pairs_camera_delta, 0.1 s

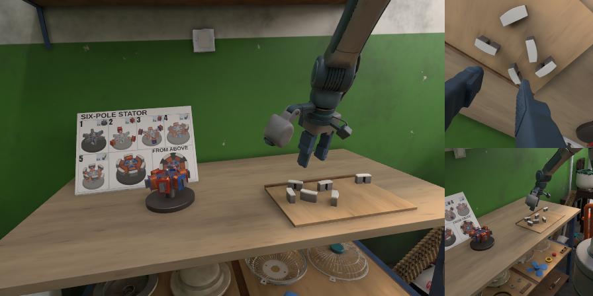R 233 37 665, -5 82 57, -89 22 -39, 51. Base. Camera 344, -5 -96 -27

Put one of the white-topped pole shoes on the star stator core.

position x=+43 y=+8 z=+6 rotation rx=-0.1 ry=+7.5 rz=+4.0 | base forward=+0 left=+0 turn_left=+0.0
